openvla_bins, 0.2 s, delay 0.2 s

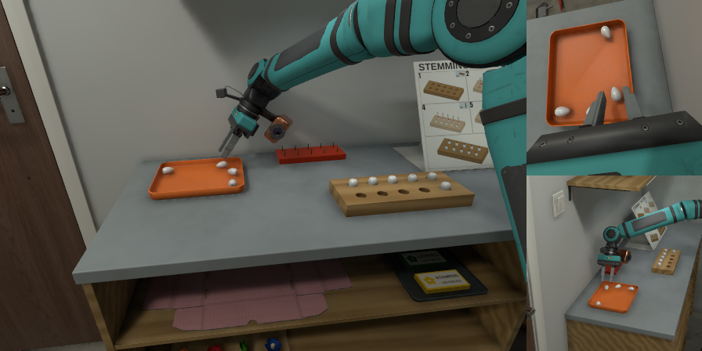R -110 -68 867, -53 81 25, -22 -42 88, 31. Camera 1155, -3 -90 -43

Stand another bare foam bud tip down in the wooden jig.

129 138 133 128 128 128 71
